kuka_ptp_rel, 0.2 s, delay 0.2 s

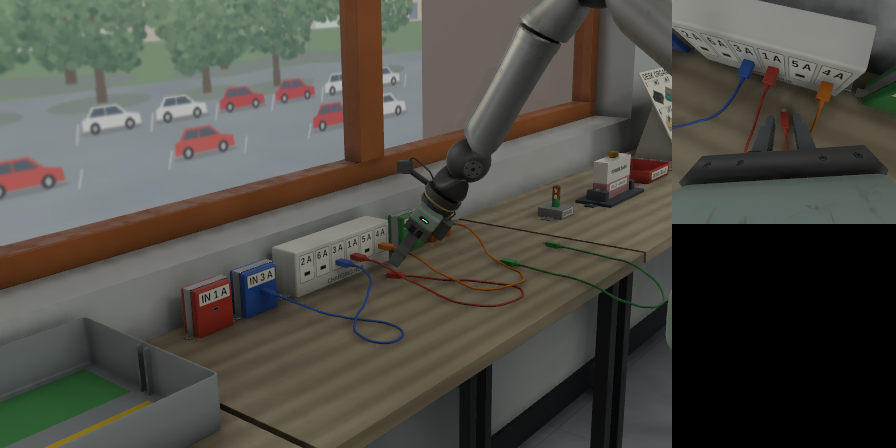R joints -1 43 8 109 -42 -7 26, 644 113 792, 52 22 -82, 38 -92 0, 26. Torso joints 473. Base. Camera -221 1237 1255, 65 -71 -27, -75 -66 -4

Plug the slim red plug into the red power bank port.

PTP_REL {A1 -1.06, A2 1.04, A3 -1.35, A4 -0.15, A5 1.78, A6 -1.37, A7 -1.94}
